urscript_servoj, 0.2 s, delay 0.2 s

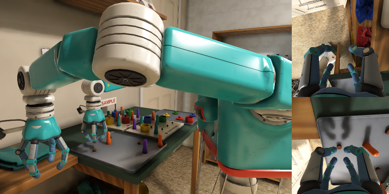R joints 90 24 -79 61 -87 84 38, 556 -70 60, 0 0 -100, -96 -28 0, 28, tips 0 -21 123, 21 0 123, 0 20 123, -21 0 123. L joints 101 49 -100 71 -69 76 45, 576 245 111, 0 0 -100, 99 13 0, 60, tips 0 37 123, 37 0 123, 0 -37 123, -37 0 123. Torso joints 376. Base. Camera 289 676 363, 8 -98 -16, -100 -8 1
servoj([1.5727, 0.4269, -1.3841, 1.0714, -1.5248, 1.4642, 0.6674]) # right
rq_move(199) # right
set_thumb([0.000, -0.021, 0.123]) # right
set_index([0.021, 0.000, 0.123]) # right
set_middle([0.000, 0.020, 0.123]) # right
set_ring([-0.021, 0.000, 0.123]) # right
servoj([1.7565, 0.8471, -1.7462, 1.2373, -1.1973, 1.3227, 0.7889]) # left
rq_move(134) # left
set_thumb([0.000, 0.037, 0.123]) # left
set_index([0.037, 0.000, 0.123]) # left
set_middle([0.000, -0.037, 0.123]) # left
set_ring([-0.037, 0.000, 0.123]) # left
set_torso([0.376])
set_base([0.000, 0.000, 0.0000])

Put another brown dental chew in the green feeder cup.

servoj([1.5649, 0.4099, -1.3889, 1.0486, -1.5323, 1.4520, 0.6636]) # right
rq_move(198) # right
set_middle([0.000, 0.021, 0.123]) # right
set_base([0.000, 0.000, 0.0001])
